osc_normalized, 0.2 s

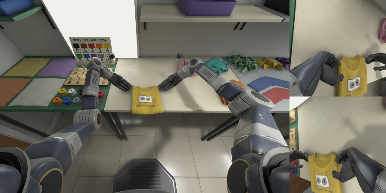R 593 -106 814, -44 82 -36, 63 0 -78, 32, tips 15 24 124, 21 70 125, 4 71 125, -12 71 121, -28 73 110. L 591 101 813, -45 -82 -36, -63 0 78, 32, tips 15 -24 124, 21 -70 125, 4 -71 125, -13 -71 122, -28 -73 109. Base. Head 0 52. Camera 110 0 1324, 61 0 -79, 0 -100 0

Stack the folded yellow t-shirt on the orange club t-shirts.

[-0.015, -0.128, 0.062, 0.001, -0.152, -0.001, 0.20, -0.001, -0.013, 0.000, 0.000, 0.014, 0.000, 0.000, 0.011, 0.000, 0.000, 0.011, 0.000, 0.000, 0.014, 0.000, -0.010, 0.129, 0.062, 0.000, -0.144, 0.001, 0.21, 0.000, 0.013, 0.000, 0.000, -0.011, 0.000, 0.000, -0.013, 0.000, 0.000, -0.014, 0.000, 0.000, -0.011, 0.000, 0.000, 0.000, 0.000, 0.000, 0.000]
